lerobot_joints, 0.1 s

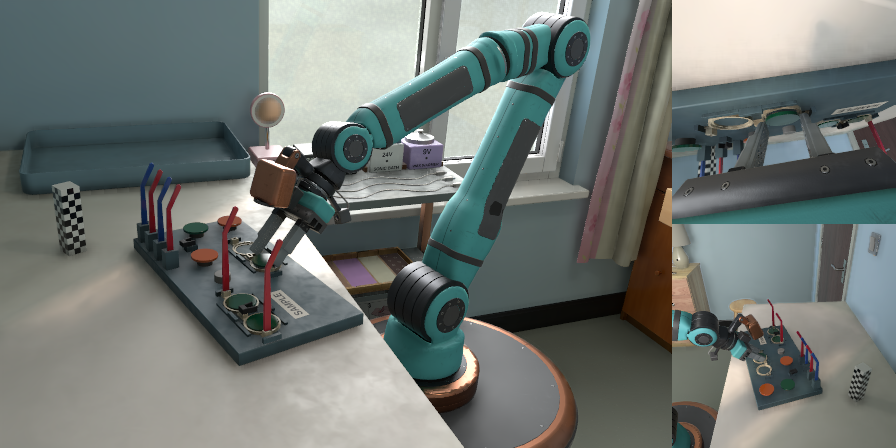R joints -23 -32 142 13 25 -17, 428 182 41, 62 37 -70, -51 86 0, 44. Camera 545 1182 539, -21 -89 -40, -98 21 4
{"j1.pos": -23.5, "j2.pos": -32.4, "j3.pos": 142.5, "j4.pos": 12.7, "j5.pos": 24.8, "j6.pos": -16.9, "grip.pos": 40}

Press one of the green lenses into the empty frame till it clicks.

{"j1.pos": -23.5, "j2.pos": -32.4, "j3.pos": 142.6, "j4.pos": 12.8, "j5.pos": 24.6, "j6.pos": -16.9, "grip.pos": 53}
